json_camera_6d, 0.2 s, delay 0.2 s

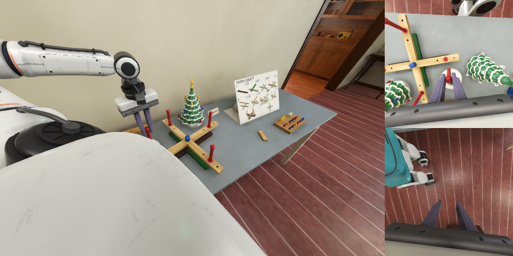R 366 296 37, 0 73 68, 97 -18 19, 47. L -188 13 537, -1 73 68, -77 43 -48, 20. Base. Head 52 43. Camera 605, 0 -73 -68
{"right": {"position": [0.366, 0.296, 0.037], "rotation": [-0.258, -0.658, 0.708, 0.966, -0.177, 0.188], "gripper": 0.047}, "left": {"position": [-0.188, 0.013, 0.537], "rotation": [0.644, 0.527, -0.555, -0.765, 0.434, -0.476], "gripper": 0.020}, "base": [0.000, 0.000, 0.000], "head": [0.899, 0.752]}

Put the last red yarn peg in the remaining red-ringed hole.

{"right": {"position": [0.366, 0.295, 0.037], "rotation": [-0.258, -0.658, 0.707, 0.966, -0.177, 0.188], "gripper": 0.047}, "left": {"position": [-0.163, 0.040, 0.541], "rotation": [0.656, 0.514, -0.553, -0.755, 0.447, -0.480], "gripper": 0.000}, "base": [0.000, 0.000, 0.000], "head": [0.899, 0.752]}
